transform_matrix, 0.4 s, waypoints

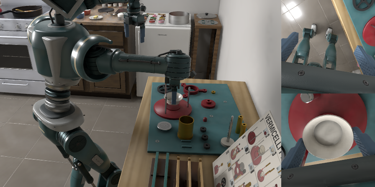R 406 -314 935, 0 -2 -100, -73 -68 1, 90. L 416 -16 1160, 0 0 -100, 0 -100 0, 110. Base. Camera -459 -1047 1608, 57 65 -50, 74 -67 -1
right matrix: 0.682 -0.731 -0.003 0.406 -0.731 -0.682 -0.016 -0.314 0.009 0.013 -1.000 0.935; gripper: 0.090
left matrix: 1.000 0.000 0.001 0.416 0.000 -1.000 0.000 -0.016 0.001 0.000 -1.000 1.160; gripper: 0.110
base: 0.000 0.000 0.000

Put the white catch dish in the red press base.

right matrix: 0.681 -0.732 -0.001 0.406 -0.732 -0.681 -0.015 -0.314 0.010 0.011 -1.000 0.907; gripper: 0.086
